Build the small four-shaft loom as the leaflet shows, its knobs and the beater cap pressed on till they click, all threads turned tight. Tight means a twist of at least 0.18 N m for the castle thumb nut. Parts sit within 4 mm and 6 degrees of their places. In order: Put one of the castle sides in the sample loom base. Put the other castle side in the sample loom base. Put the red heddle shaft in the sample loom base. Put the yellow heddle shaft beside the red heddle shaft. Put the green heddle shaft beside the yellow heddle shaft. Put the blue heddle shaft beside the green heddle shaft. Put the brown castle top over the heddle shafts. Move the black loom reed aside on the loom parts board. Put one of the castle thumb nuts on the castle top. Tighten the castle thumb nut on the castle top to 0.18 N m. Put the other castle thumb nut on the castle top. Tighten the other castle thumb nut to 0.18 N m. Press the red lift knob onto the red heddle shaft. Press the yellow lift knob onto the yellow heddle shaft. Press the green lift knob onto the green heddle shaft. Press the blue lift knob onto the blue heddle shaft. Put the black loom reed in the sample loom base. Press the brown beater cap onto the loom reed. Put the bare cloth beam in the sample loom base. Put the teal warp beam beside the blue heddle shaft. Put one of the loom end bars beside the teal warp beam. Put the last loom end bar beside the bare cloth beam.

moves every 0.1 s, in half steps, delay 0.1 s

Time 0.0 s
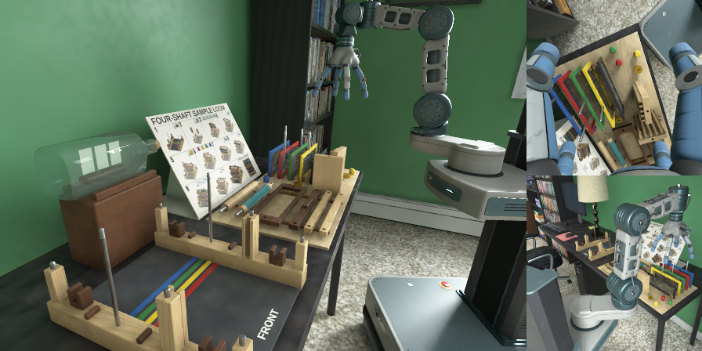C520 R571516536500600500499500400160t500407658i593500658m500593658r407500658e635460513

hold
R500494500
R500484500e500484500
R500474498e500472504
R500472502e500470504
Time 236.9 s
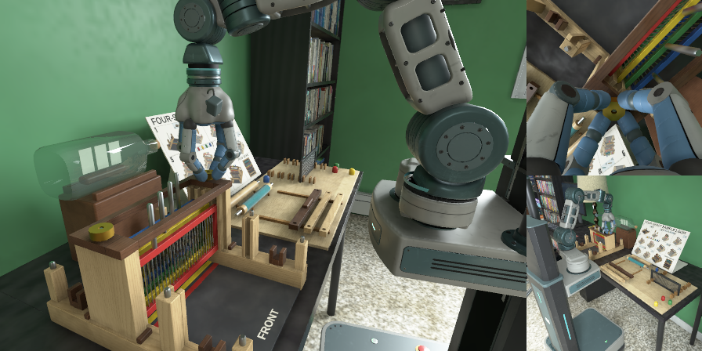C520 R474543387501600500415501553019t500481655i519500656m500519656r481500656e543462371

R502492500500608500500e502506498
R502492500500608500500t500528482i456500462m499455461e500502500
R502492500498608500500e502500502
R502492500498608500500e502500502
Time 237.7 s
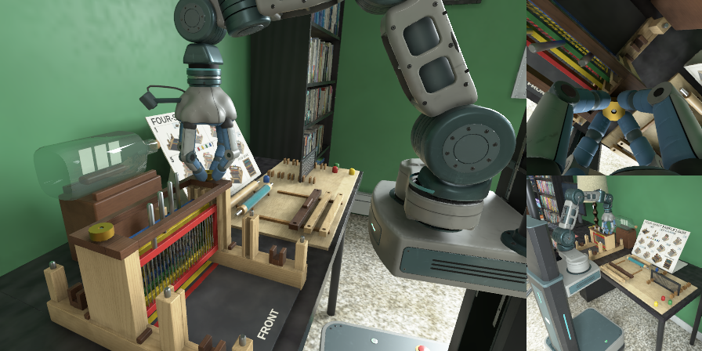C520 R474543387500600500554500584019t500481655i519500656m500519656r481500656e543463370

R502492500500602500500t500519489i468500478m499467477r533500477
R502492500500578500500t500505498i492500496m500491496r509500496
R502492500498550500500t500498500i502500500m500502500r498500500
R502492500498522500500t500497500i503500500m500504500r497500500
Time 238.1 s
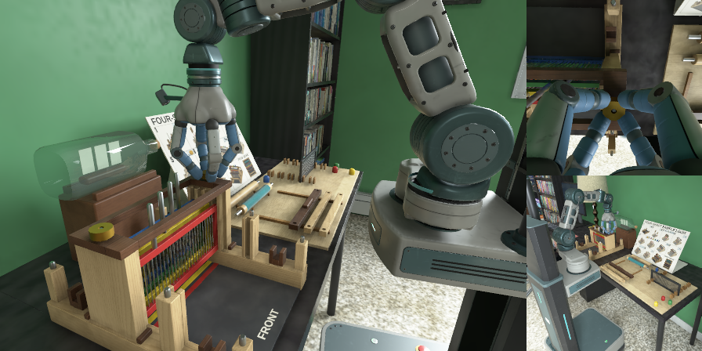C520 R474543387501600500594500535021t500480656i520500656m500520657r480500657e543463370

R502494500500506500500t500494500i507500500m500507500r493500500
Rt500492501i508500500m500508500r491500500
Rt500494501r493500500
Rt500497501
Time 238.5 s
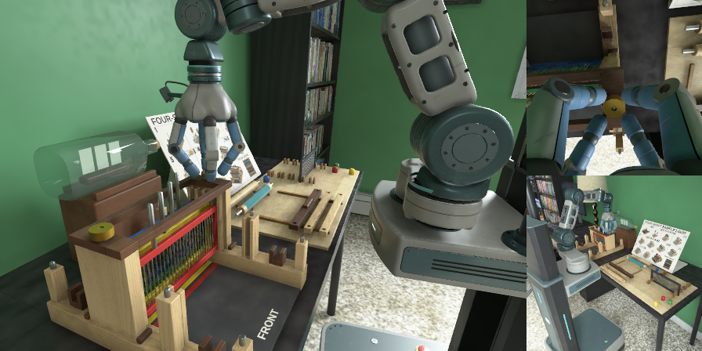C520 R474542387500600499596500529036t500472656i527500657m500527657r472500657e543463370

Rt500499501i502500501m500502501
R500502500
R500504500
hold
hold
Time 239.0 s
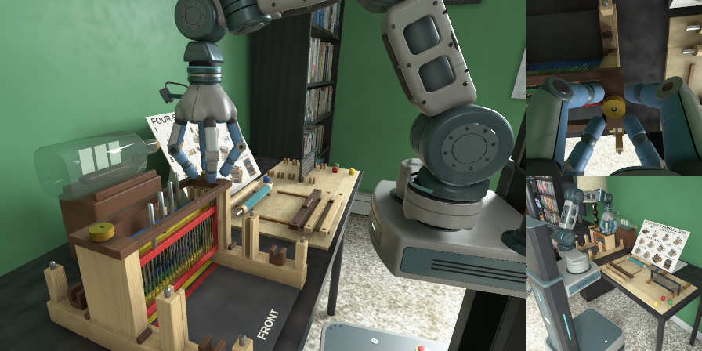C520 R475543387500600499596500529041t500470657i530500657m500530658r470500657e543463370

hold
R500500500500456500500
R500500500500412500500
R500500502500394502500e498502500
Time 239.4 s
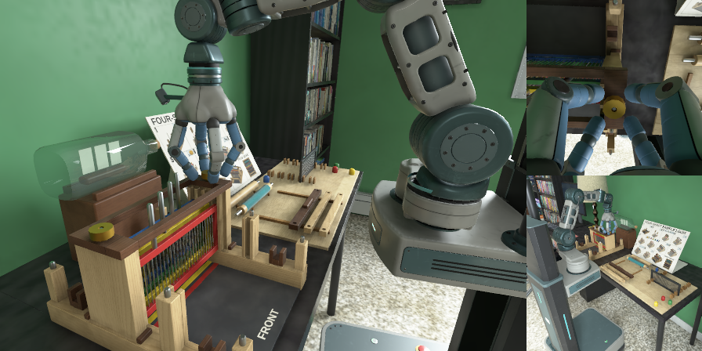C520 R475543387501600499587500549041t500470657i530500658m500530658r470500657e543463370

R500500502498392502500
R500498500500392500500
R498500502500392500500
R500500500500392500500
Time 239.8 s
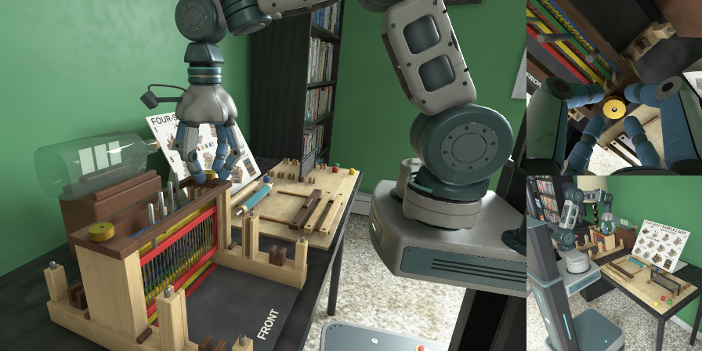C520 R474543387501600500527500596041t500470657i530500658m500530658r470500657e543463370

R502500500500392500500e502502498
R500500500500392500500
R500500500498392500500
R498500500498392500500
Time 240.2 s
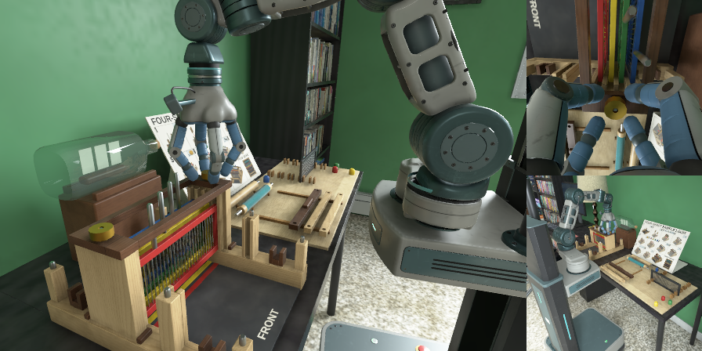C520 R475543387501600500450501587041t500470657i530500658m500530658r470500657e543463370

R500500502500392502500
R500500500500392502500e502504498
R500498500500392500500
R500500500500392500500
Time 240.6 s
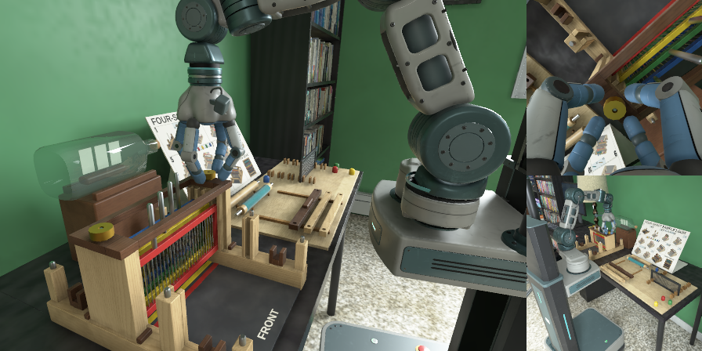C520 R474543387500600499403500525041t500470657i530500658m500530658r470500657e543462371

R500500500500392500500
R500500500500392500500
R500498500500392502500
R500500500500392502500
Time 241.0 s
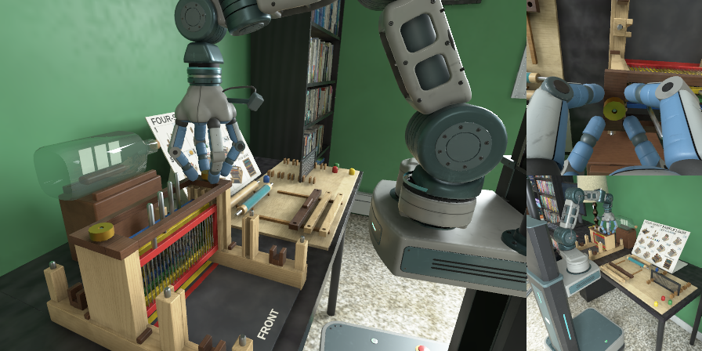C520 R474543387500600499414500448041t500470657i530500658m500530658r470500657e542462371

R502500500500392500500e500504498
R500500500500392500500
R500500500500392500500
R500500500500392502500
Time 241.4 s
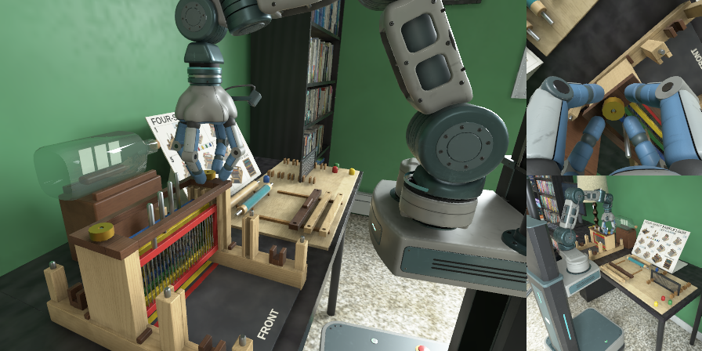C520 R475543387500600499477499403041t500470657i530500658m500530658r470500657e543462371

R500500500500392502500
R502498500500392500500
R500498502500398500500t500506500i494500500m500493500r505500501e500506498
R500500502500420500500t500512500i488500500m500487500r511500501
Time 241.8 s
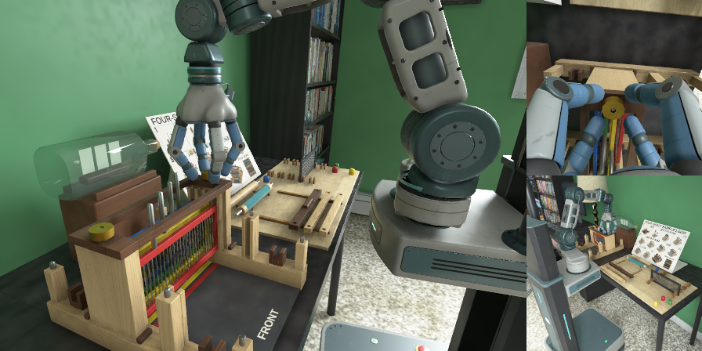C520 R474543387501600499553499415041t500470657i530500658m500530658r470500657e543461371

R500500498500444502500t500512500i488500500m500487500r511500500
R498500500500472502500t500503500i497500499m500497499r504500499
Rt500508494i487500492m500486491r513500492
Rt500520486i470500479m500468477r530500479
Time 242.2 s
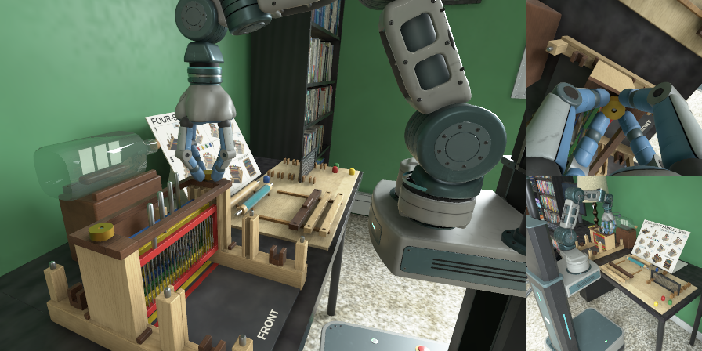C520 R474543387500600499579500438023t500479658i521500658m500521658r478500658e543462371

Rt500523485i467500477m500465475r533500477
R500498500500500500500m500467477r531500479
R500496500500524500500t500521488i469500479
R500496500500566500500
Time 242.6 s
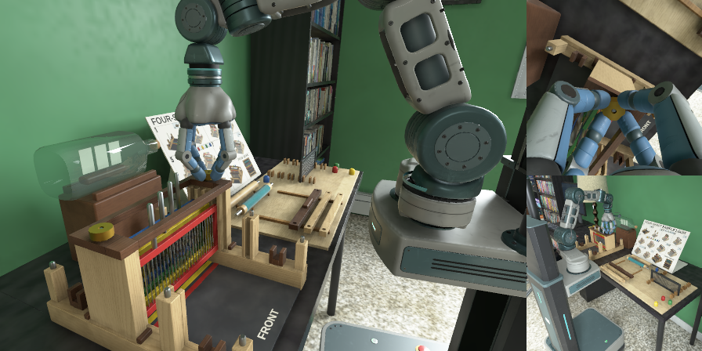C520 R474543387500600499577499437019t500481655i519500656m500519656r481500656e543462371

R500496500500596500500
R500496500500606498500t500524485i465500474m500463473r535500475
R500496500500608498500t500527482i461500469m500460467r539500470
R502496500500608500500t500530479i458500464m500456462r542500465
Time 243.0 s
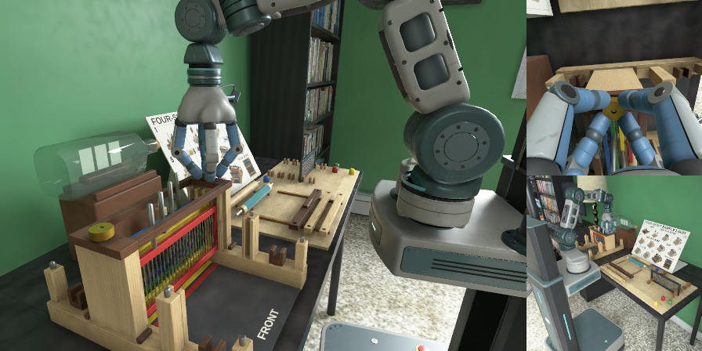C520 R474543387501600499520499402019t500481655i519500655m500519656r481500655e542462371

R502496500502608500500
R500496500500610498500t500529480i458500465
R500496502500610498500e500508498
R502496502500608500500
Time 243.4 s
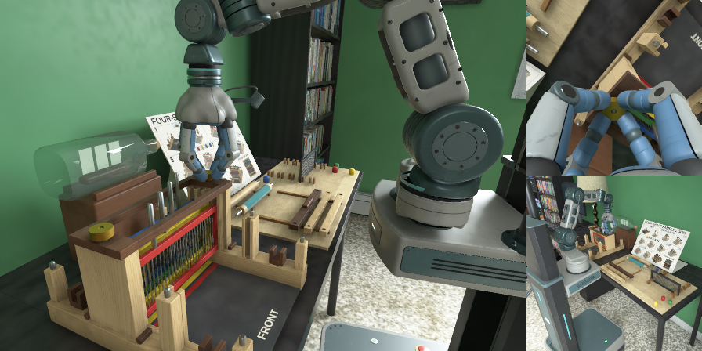C520 R474543387500600499444499417018t500481655i519500655m500519656r481500655e543461371

R502496502500608500500
R502496502500608498500
R502496502500608498500
R502496502500608498500
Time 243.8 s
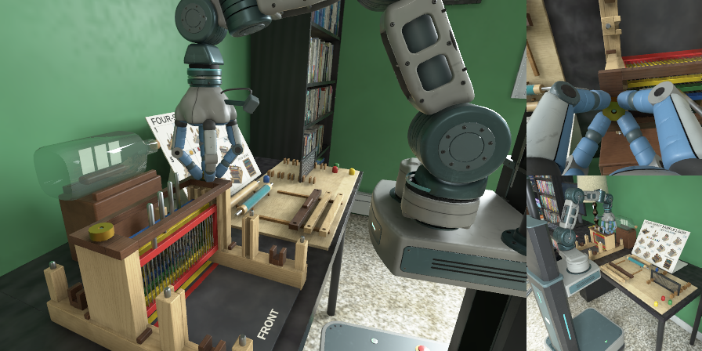C520 R474543387500600499402500482018t500481655i519500655m500519656r481500655e543462371

R502496502500608498500
R502496502500610498500
R502496500500610500500e502506498
R502496500500608500500
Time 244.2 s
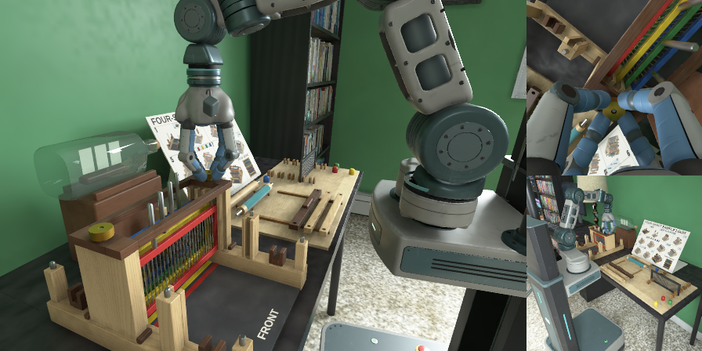C520 R474544387500600500418501558018t500481655i519500655m500519656r481500655e542462371

R502496500500608500500
R502496500498608498500
R502496500498608498500
R502496500500608500500
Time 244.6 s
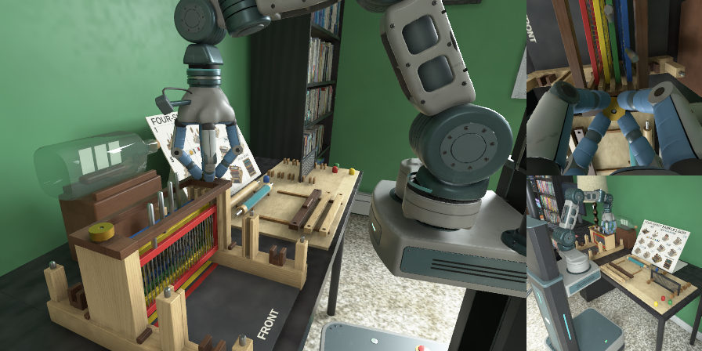C520 R474544387500600499484501599018t500481655i519500655m500519656r481500655e543463370

R502496500500608500500
R502496500500608500500e504506498
R502496500500608498500
R502496500500608500500
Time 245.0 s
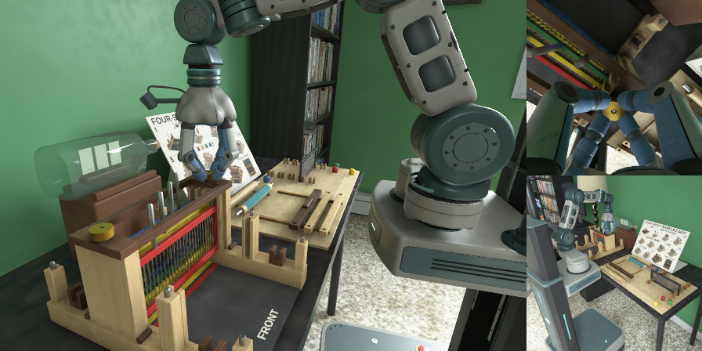C520 R474544387501600500559500581018t500481655i519500655m500519656r481500655e543463370

R502496500500594500500
R502496500500568500500
R502496500500540500500
R502496500500518500500
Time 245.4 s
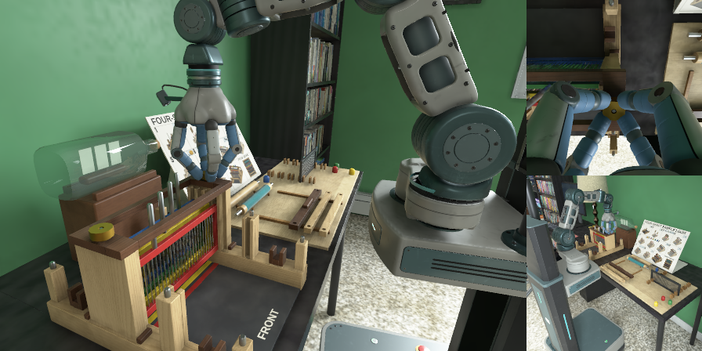C520 R474544387501600500594499533018t500481655i519500655m500518656r481500655e542463370

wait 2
Rt500523486i466500475m500464473r534500476
Rt500508496i487500494m500487493r513500494
Rt500499500i501500500m500501500r499500500
Rt500497500i503500500m500503500r497500500
Rt500496500i504500500m500505500r495500500
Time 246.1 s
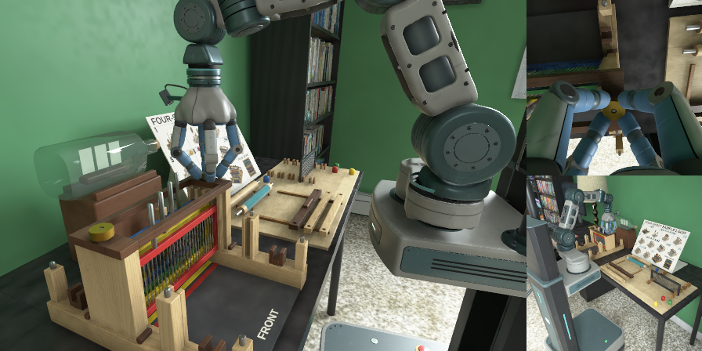C520 R474543387501600500596499529021t500479656i520500656m500520656r480500656e543463370

Rt500493500i507500500m500508500r493500500
Rt500493501i508500501m500508501r493500501
Ri506500501
Rt500498501
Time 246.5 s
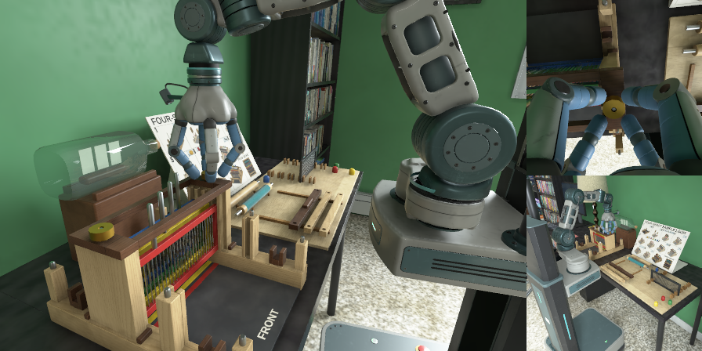C520 R475543387501600500596499529036t500472656i527500656m500527656r473500656e543463370

Rr499500501
Rt500500501r499500501
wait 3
R500500500500454500500
R500500500498410502500
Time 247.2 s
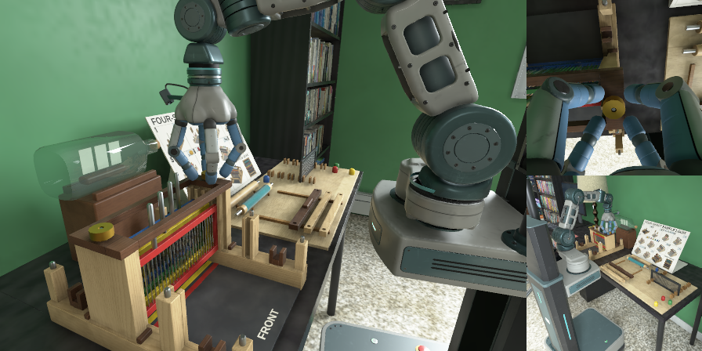C520 R475543387501600500595499532040t500470658i530500657m500530657r470500658e543463370

R500500500498390502500
R500500500500388500500e500504498
R500498500500388500500
R500498500500388500500
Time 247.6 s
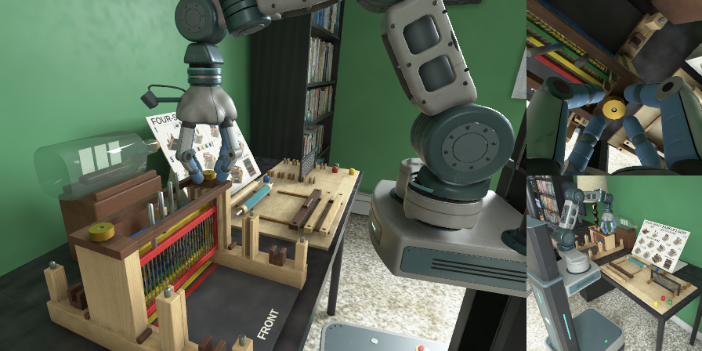C520 R475543387501600499543500590040t500470658i530500657m500530657r470500658e543463370

R500500502500390502500
R500502500500390500500
R500500498500388500500e500504498
R500500500500388500500
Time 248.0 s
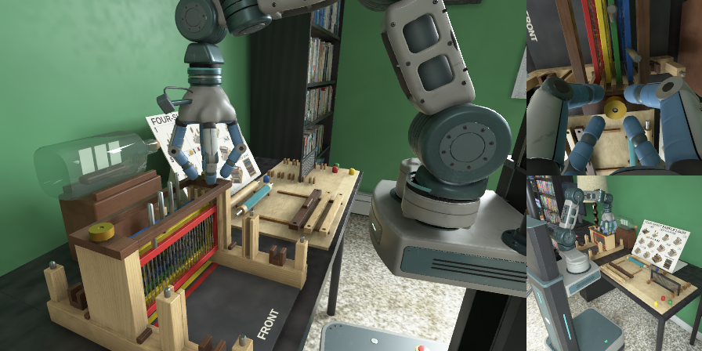C520 R475543387501600500464501593040t500470658i530500657m500530657r470500658e543462370

R500498500498388500500
R498500502500394500500t500506500i495500501m500495501r506500500
R498500502500416500500t500512500i489500501m500489501r512500500
R502500500500444500500t500513500i489500500m500488500r512500500
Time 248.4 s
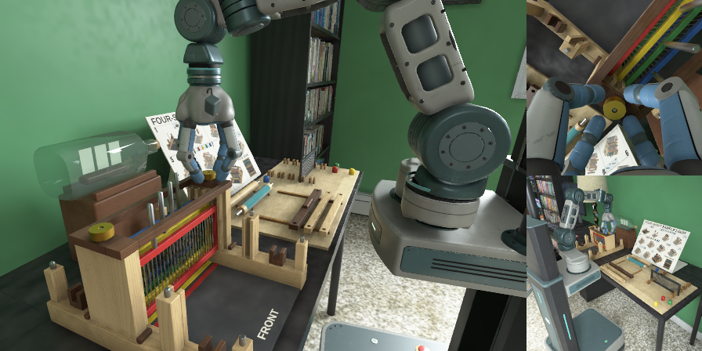C520 R474543387501600499409501540035t500473658i528500658m500528658r473500658e543462371

R502500500500472500500t500504499i494500498m500494498r506500498
R500500500t500514492i478500488m500478487r521500488
Rt500526482i461500472m500460471r538500472
Rt500533476i453500460m500452459r546500460
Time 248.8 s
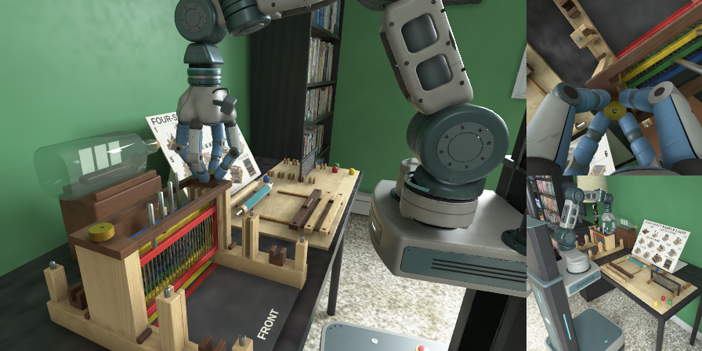C520 R475543387501600499403501523020t500481657i520500657m500521657r481500657e543462371

Ri454500461m500453460r545500461
Rt500531478r544500462
hold
R500494500
R498492500
hold
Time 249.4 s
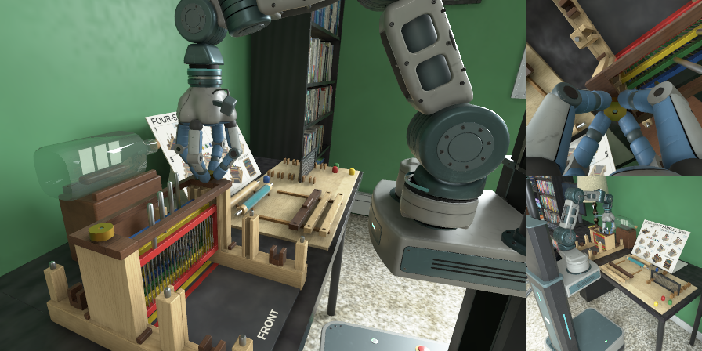C520 R475543387501600499403501523019t500482656i519500656m500520657r482500656e543462371

hold
R500492500500540500500
R500492500500580500500
R500492500500598500500e502508498
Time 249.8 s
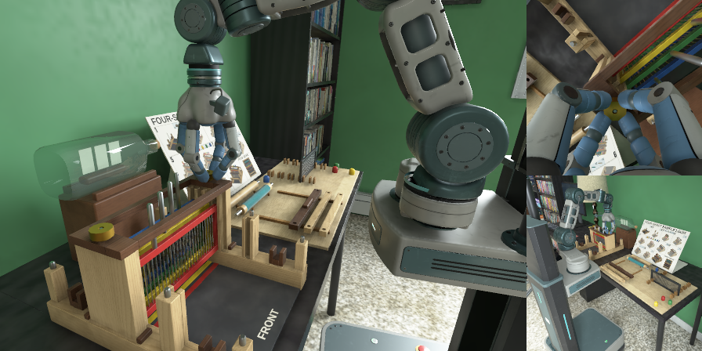C520 R475543387501600499409501542019t500482656i519500656m500520657r482500656e543462371

R500492500500600500500
R500492500500600500500
R500492502500600500500
R500492502500600500500
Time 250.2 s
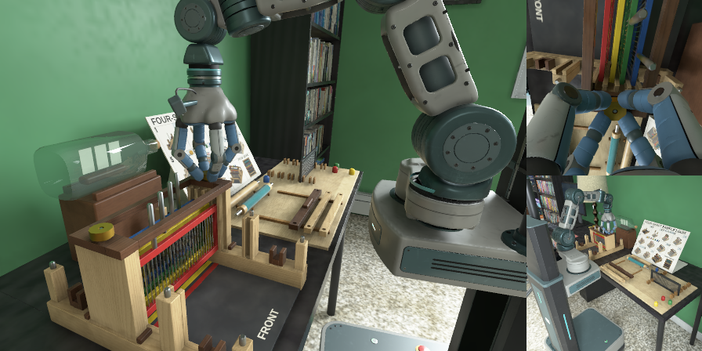C520 R474543387501600499459501591019t500482656i519500656m500520657r481500656e543463370

R500494502500600500500
R500494502500600500500
R500492502500598500500
R502500500500464500500
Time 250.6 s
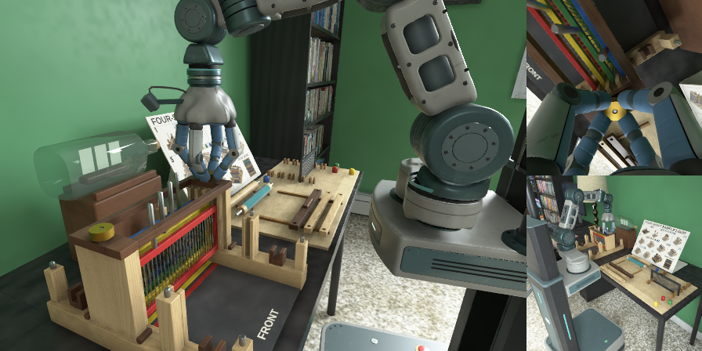C520 R474543387500600499529500596018t500482656i519500656m500520657r481500656e543463370

hold
hold
hold
hold
